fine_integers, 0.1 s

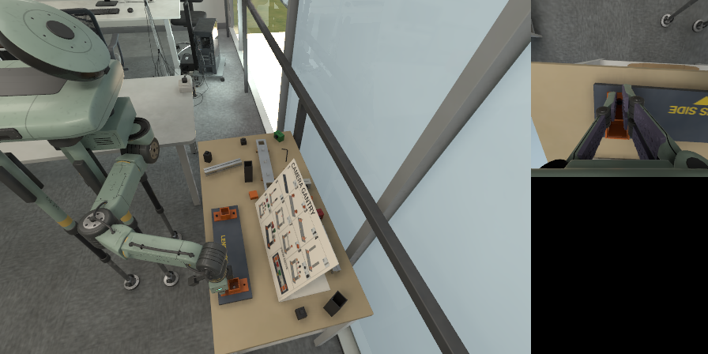R 509 -509 39, 1 0 -100, -12 99 0, 8. Base. Camera 587 -794 939, 12 64 -76, 99 -14 4
50896,-50934,3871,-1962,31304,-50,841,0,0,0

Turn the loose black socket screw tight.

50881,-50854,3877,-2986,31230,-63,1866,3,0,-1
